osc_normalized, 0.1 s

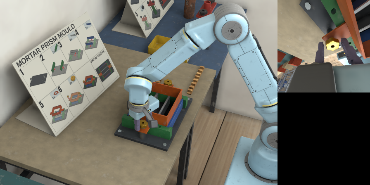R 503 129 879, -1 0 -100, -42 -91 0, 42. Camera 102 1130 1893, 29 -72 -63, -92 -39 2

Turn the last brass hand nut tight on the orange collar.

[-0.030, 0.001, -0.001, 0.000, 0.001, 0.345, -0.17]
